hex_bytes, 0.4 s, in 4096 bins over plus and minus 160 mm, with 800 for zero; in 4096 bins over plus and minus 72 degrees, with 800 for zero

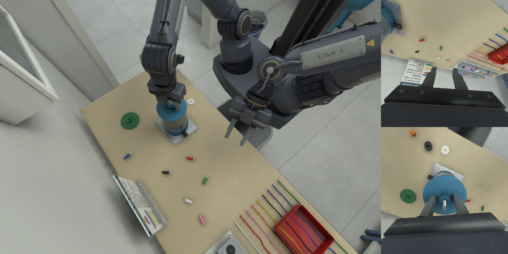R -87 564 331, 0 100 0, 92 0 -40, 45. L 127 540 192, -33 77 -55, 86 0 -51, 41. Base. Camera 746, -3 92 39, 100 3 0

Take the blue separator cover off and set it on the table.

7FF80080B800800800F4C800800800800800800A1B800800800
